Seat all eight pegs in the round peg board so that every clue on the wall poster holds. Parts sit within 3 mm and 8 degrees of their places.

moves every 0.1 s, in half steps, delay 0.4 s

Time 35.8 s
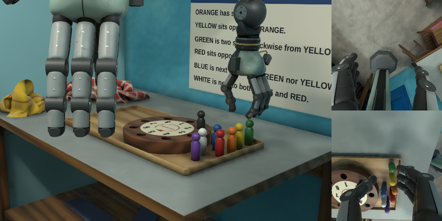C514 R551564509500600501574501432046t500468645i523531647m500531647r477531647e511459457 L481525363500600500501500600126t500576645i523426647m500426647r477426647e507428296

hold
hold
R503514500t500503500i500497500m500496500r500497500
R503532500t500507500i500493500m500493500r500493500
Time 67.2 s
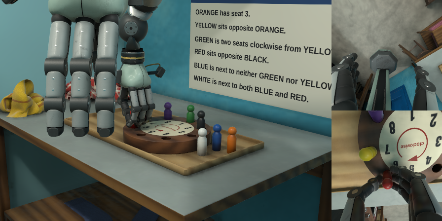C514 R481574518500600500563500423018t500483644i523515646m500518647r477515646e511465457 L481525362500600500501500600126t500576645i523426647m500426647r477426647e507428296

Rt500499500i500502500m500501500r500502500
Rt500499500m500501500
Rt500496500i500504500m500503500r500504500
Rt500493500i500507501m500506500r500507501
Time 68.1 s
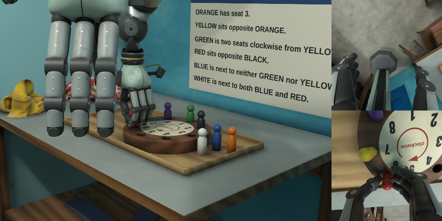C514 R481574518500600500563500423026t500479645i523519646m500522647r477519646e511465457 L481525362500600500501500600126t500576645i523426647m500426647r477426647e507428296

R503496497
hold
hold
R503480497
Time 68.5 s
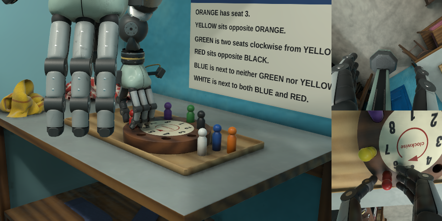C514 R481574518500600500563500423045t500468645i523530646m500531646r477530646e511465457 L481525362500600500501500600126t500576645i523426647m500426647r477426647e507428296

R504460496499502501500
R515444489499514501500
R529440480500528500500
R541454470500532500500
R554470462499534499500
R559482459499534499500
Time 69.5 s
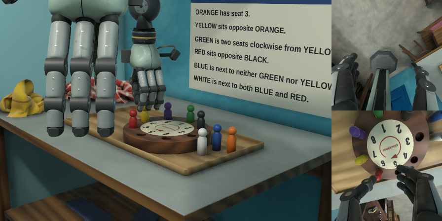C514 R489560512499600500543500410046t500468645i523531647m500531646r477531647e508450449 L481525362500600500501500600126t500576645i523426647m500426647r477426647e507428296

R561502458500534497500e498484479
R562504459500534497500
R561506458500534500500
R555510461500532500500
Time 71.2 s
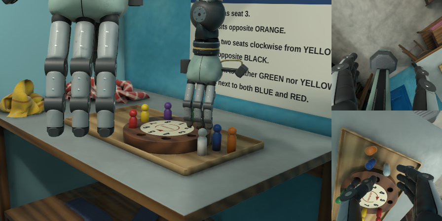C514 R523564488500600500465500406046t500468645i523531647m500531646r477531647e507439437 L481525362500600500501500600126t500576645i523426647m500426647r477426647e507428296

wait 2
R503512500500492500500t500501500i500498500m500498500r500498500
R503526500500486500500t500505500i500494500m500495500r500494500
R501538499500490500500t500508500i500491500m500492500r500491500
R501542499t500511500i500489500m500489500r500489500
R501536499t500512500i500489500m500488500r500489500
R501526496t500505500i500494500m500495500r500494500
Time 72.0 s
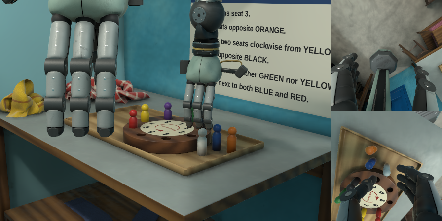C514 R523565489500600500467500406045t500468645i523531647m500531646r477531647e507440438 L481525362500600500501500600126t500576645i523426647m500426647r477426647e507428296

R503514497t500505500i500495500m500495500r500495500
Rt500502499i500498499m500499499r500498499
Rt500505499i500497499m500497499r500497499
hold
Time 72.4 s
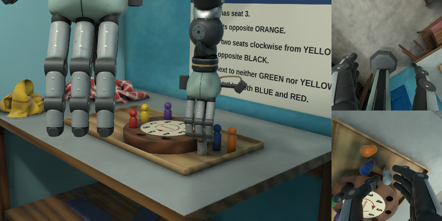C514 R523574489500600500471500404026t500477645i523520647m500521647r477520647e505448440 L481525362500600500501500600126t500576645i523426647m500426647r477426647e507428296

R501496499
R501492499i500498500m500496499r500498500
R501484499
R500468497m500495499
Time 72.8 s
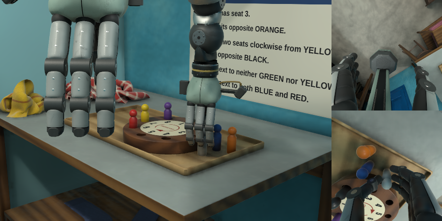C514 R523576489500600500471500404020t500481645i523515646m500518646r477515646e505449441 L481525362500600500501500600126t500576645i523426647m500426647r477426647e507428296

R496450499501498501500t500503499
R476440508500492500500
R451440518500486500500
R430458526500482500500
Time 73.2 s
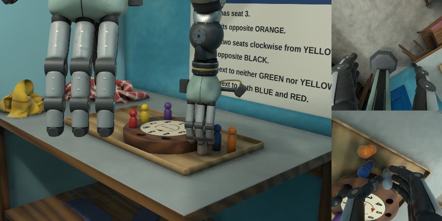C514 R523575489500600500471500404019t500482644i523514646m500518647r477514646e505448440 L481525362500600500501500600126t500576645i523426647m500426647r477426647e507428296

R418482530500482500500
R411496532500482500500
R414504532500482500500
R423510527501482501500
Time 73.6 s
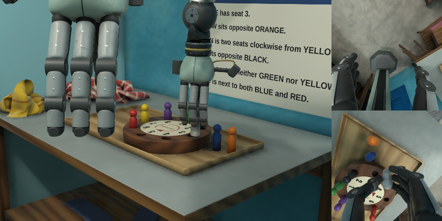C514 R517563491500600500477500403018t500482644i523513646m500518647r477513646e506440436 L481525362500600500501500600126t500576645i523426647m500426647r477426647e507428296

R434512521500484503500
R454514515500490503500
R473516508501496501500
R490510502
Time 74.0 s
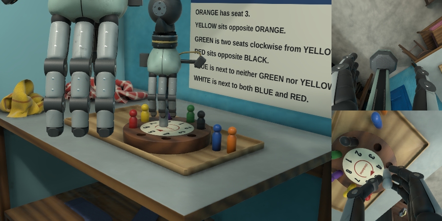C514 R498562498501600500491500400018t500482644i523513646m500518647r477513646e506443439 L481525362500600500501500600126t500576645i523426647m500426647r477426647e507428296

hold
R501496499
hold
hold
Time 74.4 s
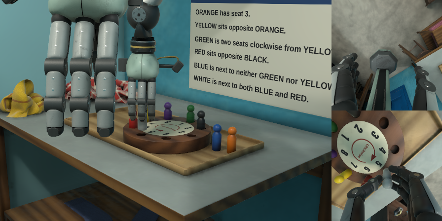C514 R487566502500600500499500400018t500482644i523513646m500518647r477513646e506449443 L481525362500600500501500600126t500576645i523426647m500426647r477426647e507428296

hold
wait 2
R504504496
R503510494
R503512497
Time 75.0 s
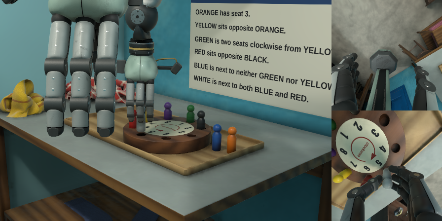C514 R487566502500600500499500400018t500482644i523513646m500518647r477513646e506449443 L481525362500600500501500600126t500576645i523426647m500426647r477426647e507428296

R503512497
R504514498
R503516500
R501514499
R501512499
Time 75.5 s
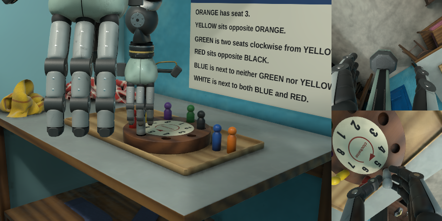C514 R487568502500600500499500400018t500482644i523513646m500518647r477513646e506450443 L481525362500600500501500600126t500576645i523426647m500426647r477426647e507428296

R501506499
hold
hold
Rt500502500m500496499
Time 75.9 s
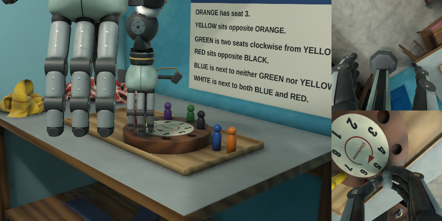C514 R487572502500600500499500400018t500482644i523513646m500518647r477513646e505453444 L481525362500600500501500600126t500576645i523426647m500426647r477426647e507428296

R501500499t500501500m500499500
Rt500499500m500501500
Ri500501500r500501500
Rt500499500i500502500m500501500r500502500
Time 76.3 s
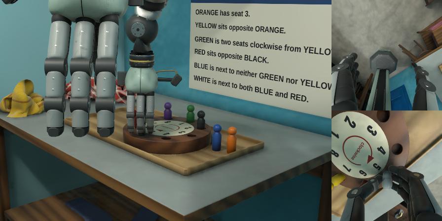C514 R487573502500600500499500400018t500482644i523513646m500518647r477513646e505454444 L481525362500600500501500600126t500576645i523426647m500426647r477426647e507428296

Rt500499500m500501500
Rt500496500i500504500m500504500r500504500
Rt500493500i500509500m500506500r500509500
R503496497t500490500i500512500m500509499r500512500
R514486497t500488500i500514500m500510499r500514500e504486504
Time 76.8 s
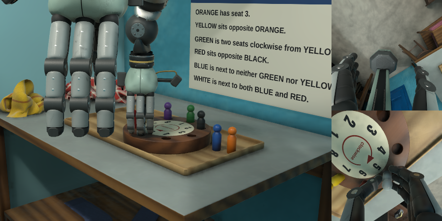C514 R487574502500600500499500400021t500481645i523514646m500519647r477514646e505454444 L481525362500600500501500600126t500576645i523426647m500426647r477426647e507428296

R528470493t500492500m500507500e504472496
R553466489
R577470484
R588478481
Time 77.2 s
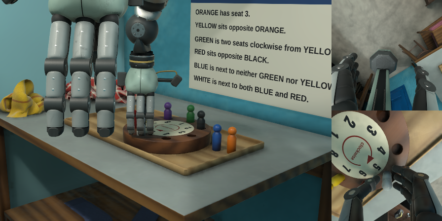C514 R487573502500600500499500400034t500474645i523523646m500526647r477523646e505454444 L481525362500600500501500600126t500576645i523426647m500426647r477426647e507428296

R588484481
R590488482
R593490482499500499500
R593492482
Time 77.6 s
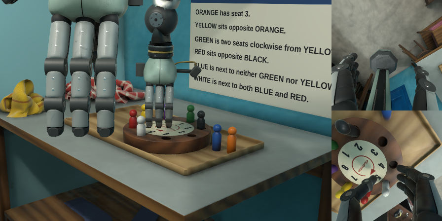C514 R500567500499600500499500400046t500468645i523531646m500531647r477531646e506447441 L481525362500600500501500600126t500576645i523426647m500426647r477426647e507428296

R591492483
R584494482
R577496484
R559498486
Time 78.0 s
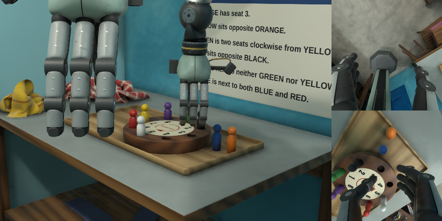C514 R520565496500600500499500400046t500468645i523531646m500531647r477531646e506444440 L481525362500600500501500600126t500576645i523426647m500426647r477426647e507428296

R541498491
R521498495
R508498497
hold
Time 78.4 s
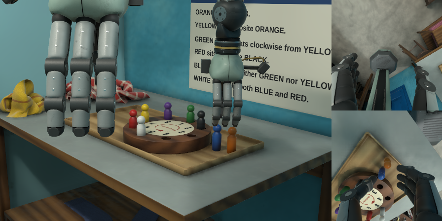C514 R537564493500600500499500400046t500468645i523531646m500531647r477531646e507444443 L481525362500600500501500600126t500576645i523426647m500426647r477426647e507428296

hold
hold
hold
hold
R503514500t500503500i500497500m500496500r500497500
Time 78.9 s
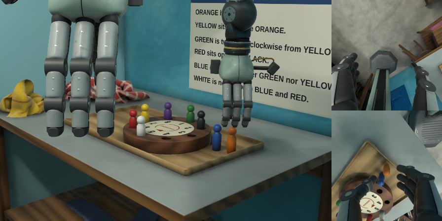C514 R541564492500600500499500400046t500468645i523531646m500531647r477531646e508445445 L481525362500600500501500600126t500576645i523426647m500426647r477426647e507428296

R504530501t500507500i500494500m500493500r500494500
R503544500t500510500i500490500m500490500r500490500
R501550499t500512500i500489500m500488500r500489500e498534514
R503540497t500508500i500493501m500496500r500493501e501526514
R503522497t500504499i500499500m500498499r500499500
R501508496t500501500i500499500m500498500r500499500
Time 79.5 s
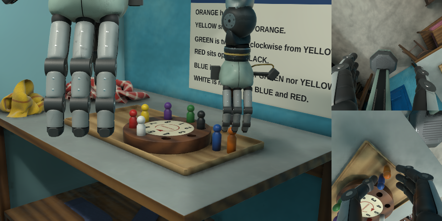C514 R542569492500600500499500400038t500471645i523528646m500527647r477528646e508448446 L481525362500600500501500600126t500576645i523426647m500426647r477426647e507428296

Rt500503500i500497500m500495500r500497500
R501498499t500501500i500499500m500499500r500499500
Rt500505498i500497499m500499499r500497499
Rm500499499
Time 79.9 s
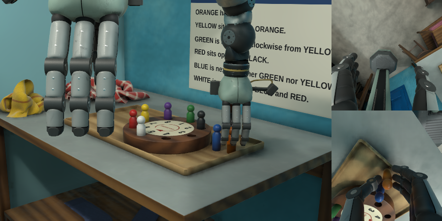C514 R541577492500600499499499400023t500480645i523520647m500520646r477520647e508453449 L481525362500600500501500600126t500576645i523426647m500426647r477426647e507428296

R503492500t500504499m500498499
R501484499t500501500i500499500m500497499r500499500
R501468499
R501452499t500501500
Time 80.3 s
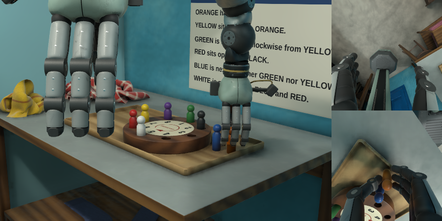C514 R541577492500600500499500400020t500481644i523518646m500519647r477518646e508454449 L481525362500600500501500600126t500576645i523426647m500426647r477426647e507428296

R499430499
R493420502
R469430510t500502499
R447452519t500503499i500499500r500499500
